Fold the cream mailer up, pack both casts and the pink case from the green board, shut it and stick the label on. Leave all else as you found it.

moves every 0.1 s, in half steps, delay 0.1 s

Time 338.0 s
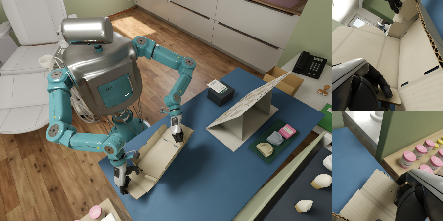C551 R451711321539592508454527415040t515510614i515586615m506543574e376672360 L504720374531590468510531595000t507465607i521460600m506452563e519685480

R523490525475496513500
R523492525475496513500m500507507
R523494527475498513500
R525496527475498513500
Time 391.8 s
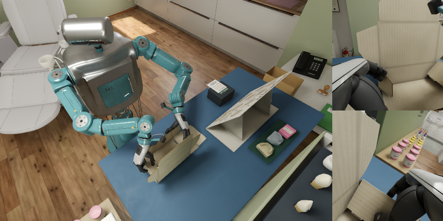C551 R466714337527595483429507430016t516525624i515566625m507544568e399673373 L498714372460573444429514569096t511526616i523389622m504393625e514698486

R502502498504498498500m500499504 L502502498500500500500
R500502498504498496500 Li498501500
Ri499500500
Li498502500
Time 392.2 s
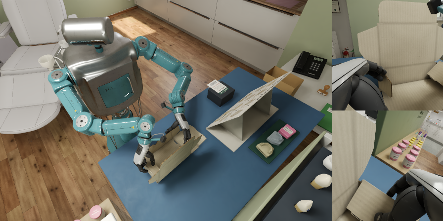C551 R466714336528595484430509429016t515524624i516567625m507543571e399673372 L499714371461572443429515568096t511526616i523388621m504393625e514698486

hold
R502508500 Li498502500
R502512500498502504500m500500502 L498506498502500502500
R504514500497502506500 L498508498i498502500
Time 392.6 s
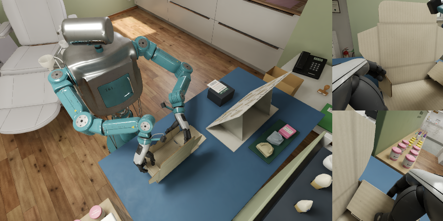C551 R466714336527595483429508430016t515524624i515567625m507543570e399673373 L499714371461573444428514568096t512527616i522387620m504393625e514698486

R504514500496502504500t500499500i500504500 L498508498502502502500m500500501
R502514500t500497500i500505500m499500503
Rm499501504
Rt500497500 Lm501499500
